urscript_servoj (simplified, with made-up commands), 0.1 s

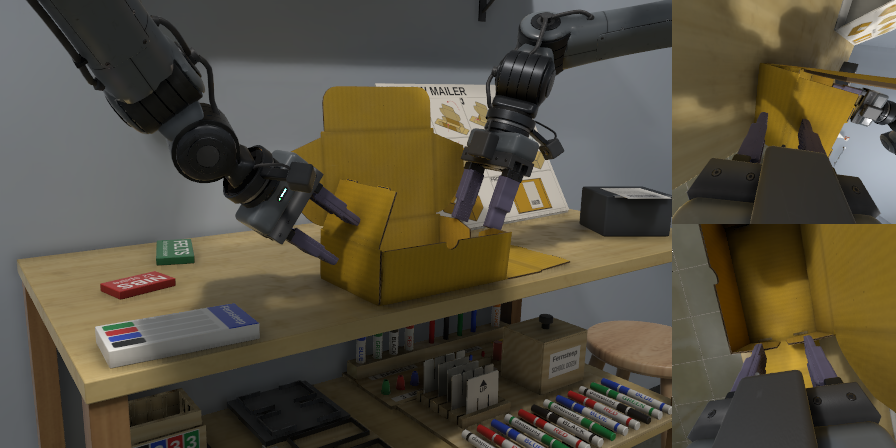R joints 20 43 -54 108 -63 -34 33, 325 -121 76, 3 35 -94, 100 -1 3, 55. L joints 28 55 -76 98 -30 15 111, 322 123 77, 0 -81 -58, 1 -58 81, 45. Torso joints 550. Base. Camera -326 535 254, 83 -52 -21, -54 -84 0
right: servoj([0.3485, 0.7427, -0.9500, 1.8844, -1.0992, -0.5994, 0.5744])
right: rq_move(106)
left: servoj([0.4830, 0.9596, -1.3245, 1.7061, -0.5167, 0.2577, 1.9411])
left: rq_move(133)
set_torso([0.550])
set_base([0.000, 0.000, 0.0000])

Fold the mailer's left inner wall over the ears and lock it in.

right: servoj([0.3408, 0.7445, -0.9552, 1.8821, -1.0872, -0.6071, 0.5630])
right: rq_move(105)
left: servoj([0.5085, 0.9262, -1.3305, 1.7638, -0.5579, 0.0932, 1.9918])
set_base([0.000, 0.000, -0.0001])
